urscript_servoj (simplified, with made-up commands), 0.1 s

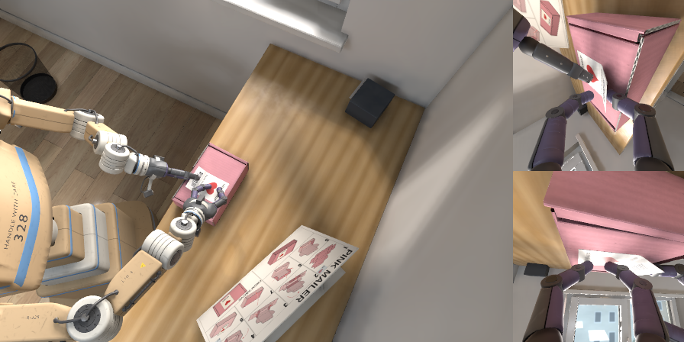R joints 96 17 -98 63 -36 13 -6, 611 -33 80, 40 65 -65, -86 50 -2, 16, tips 0 -16 145, 0 17 146. L joints 47 1 -44 100 -17 -81 36, 559 12 91, 81 -22 -54, -44 39 -81, 16, tips 0 18 147, 0 -15 146. Torso joints 416. Base. Camera 654 -402 1152, 9 35 -93, 98 -22 1
right: servoj([1.6786, 0.3041, -1.7025, 1.1048, -0.6289, 0.2325, -0.1005])
right: rq_move(222)
right: set_thumb([0.000, -0.016, 0.145])
right: set_index([0.000, 0.017, 0.146])
left: servoj([0.8286, 0.0231, -0.7712, 1.7426, -0.2934, -1.4204, 0.6325])
left: rq_move(223)
left: set_thumb([0.000, 0.018, 0.147])
left: set_index([0.000, -0.015, 0.146])
set_torso([0.416])
set_base([0.000, 0.000, 0.0000])

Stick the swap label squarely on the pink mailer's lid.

right: servoj([1.6779, 0.3035, -1.6984, 1.1024, -0.6319, 0.2328, -0.1027])
right: rq_move(197)
right: set_thumb([0.000, -0.024, 0.148])
right: set_index([0.000, 0.021, 0.147])
left: servoj([0.8298, 0.0194, -0.7693, 1.7403, -0.2946, -1.4261, 0.6305])
left: rq_move(219)
left: set_thumb([0.000, 0.018, 0.146])
left: set_index([0.000, -0.016, 0.147])
set_base([0.000, 0.000, 0.0004])
